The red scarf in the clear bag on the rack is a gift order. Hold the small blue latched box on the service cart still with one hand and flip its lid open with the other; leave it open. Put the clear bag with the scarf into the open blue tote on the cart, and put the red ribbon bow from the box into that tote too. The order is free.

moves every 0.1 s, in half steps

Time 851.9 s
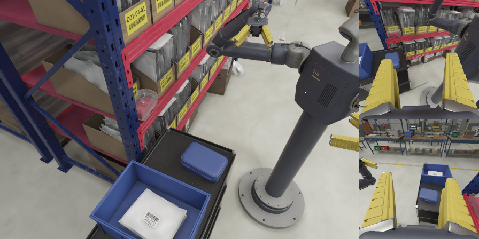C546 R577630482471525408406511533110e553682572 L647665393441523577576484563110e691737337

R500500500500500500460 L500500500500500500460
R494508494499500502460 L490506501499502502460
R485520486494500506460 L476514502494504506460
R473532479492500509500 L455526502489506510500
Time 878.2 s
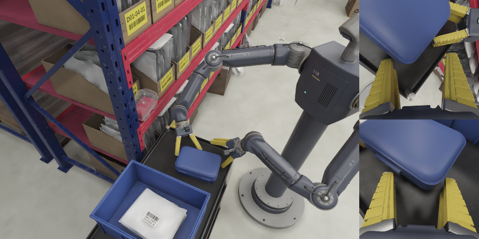C546 R509772443521564426403505477101e546685538 L549763436439574528459440569110e646738362

R497504498501498503500
hold
hold
hold
hold
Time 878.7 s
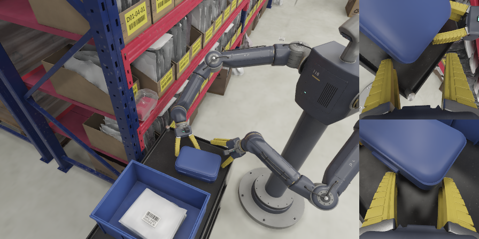C546 R509773442521565427403504477099e546685537 L549763436439574528459440569110e646737361

R503500495500498500500 L496498502499500497500
R506500490498496499500 L493498505
R514502487498496499500 L487498506501504503500
R520504489500496500500 L485502505503508506500
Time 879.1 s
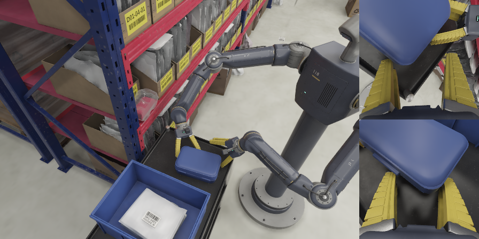C546 R510773441522564427403504475100e546686536 L547763437439574528460441570110e645736362

R527504486501496498500 L483502506504508509500
R531506483501496494500 L479504508504510509500
R531504483502496489500 L480506511505510507500
R531504483501496487500 L480508511
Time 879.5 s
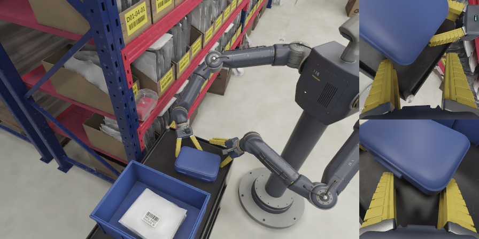C546 R511772440522564426403507478105e546686536 L547763437439574529461440570110e645737362

L481508512507510508500
R530506485
R530506485500492496490
hold
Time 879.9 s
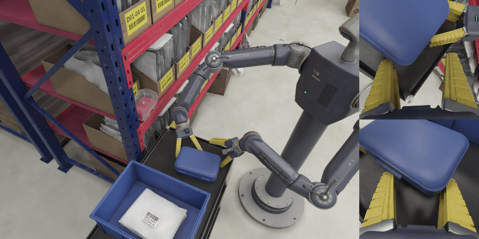C546 R511772440522563426403509479105e546686536 L547763437439574529460440570110e645737362

hold
hold
hold
hold
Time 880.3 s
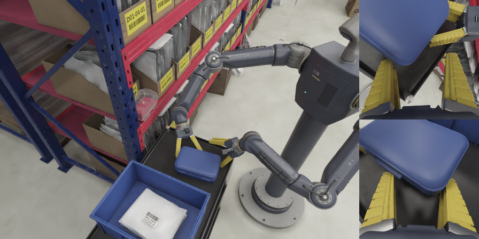C546 R511772440522563426403509479105e546686536 L547763437439574529460440570110e645737362

R531504483502494489500 L481510512508512510500
R532502481502494485500 L480512514
R533500480502496480500 L480514514511512509500
R535498479502496476500
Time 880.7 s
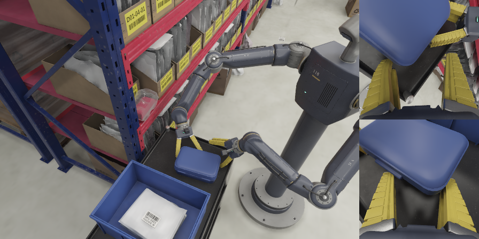C546 R511772440522563425403510480105e546686536 L547763436439574529460440569110e645737362

R535498479 L481512517
R535500479503496479500
hold
hold
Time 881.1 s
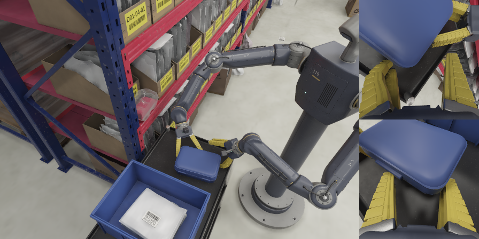C546 R511771440524562425403513480105e546686536 L546764436439573530460439569110e646738363

R527512486503494495500 L485496514504512509500
R519516491503492506500 L489490510499508506500
R503512499502492508500e500494488 L497488505498504503500
R492502507501492505500 L504494500499502502500
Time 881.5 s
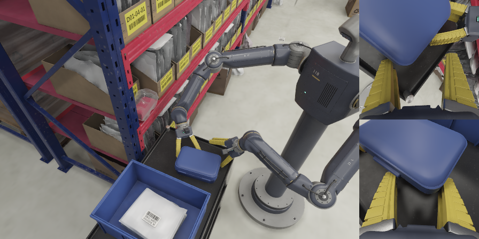C546 R510772440522563426403508478097e546686536 L547763436439575527459441570110e644736362

R492500507 L507502500492502498500e485470486
R495500504 L506504501486502496500e472448481
Le482464487
L501500498
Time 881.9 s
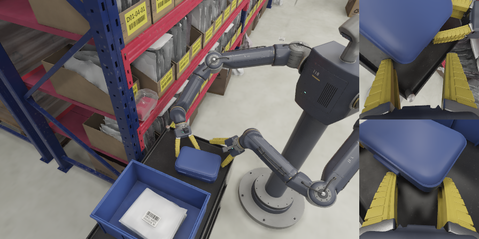C546 R509772441523564427403507476096e546686535 L548763436441577522458447573110e640729360

hold
R500500500500502500503
hold
R499500502500500500500
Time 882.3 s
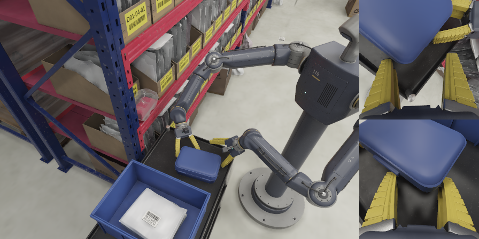C546 R509772441523564426403507477096e546686535 L548763436441577522458447573110e641729360

hold
R500500500
R500500500
L500504500488498497500e472454493
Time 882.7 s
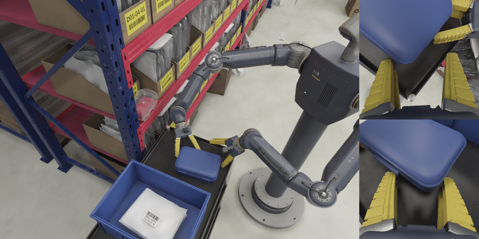C546 R509772441523564426403507476099e546686535 L548764436441578522458447574110e641729360

R500500500 L500512500474496494500e433394491
L498516499466496494500e415362506
L499518497466496494500e416364525
L498518496466496499500e417366547
